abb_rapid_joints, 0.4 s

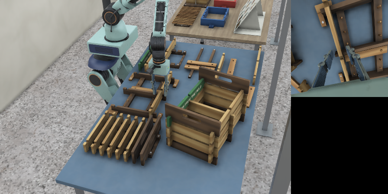R joints -4 50 -54 110 54 49 10, 399 -289 875, 0 -3 -100, -100 -1 0, 48. Torso joints 373. Base. Camera 898 -1630 1944, -32 73 -61, 93 35 -7
MoveAbsJ [-4.0,50.1,-54.4,110.1,53.9,48.5,10.1], vmax, fine, tool0;
g_MoveTo 48.4;
Set_torso [373.0];
Set_base [0.0,0.0,0.0];

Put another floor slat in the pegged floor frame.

MoveAbsJ [-10.1,47.8,-59.1,104.0,48.2,56.8,18.5], vmax, fine, tool0;
Set_base [-0.2,-0.2,0.0];
